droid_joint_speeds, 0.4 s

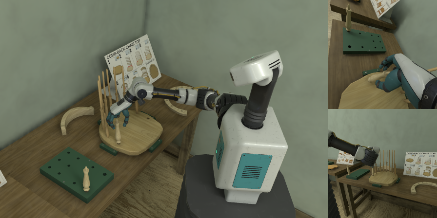R joints 4 59 99 72 -63 -11, 450 -451 157, -6 8 -99, 95 32 -3, 38, tips 15 20 124, 24 73 125, 6 74 125, -10 41 65, -21 39 58. Torso joints 348. Base. Camera 348 838 1244, -6 -80 -60, -99 -1 12

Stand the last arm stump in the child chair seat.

[0.16, 0.15, 0.18, 0.10, -0.19, 0.19, 0.60, 0.000, 0.000, 0.000, 0.000, 0.000, 0.000, 0.000, 0.000, 0.000, 0.000, 0.001, 0.005, 0.000, 0.001, 0.003, 0.000, 0.000, 0.000, 0.000]
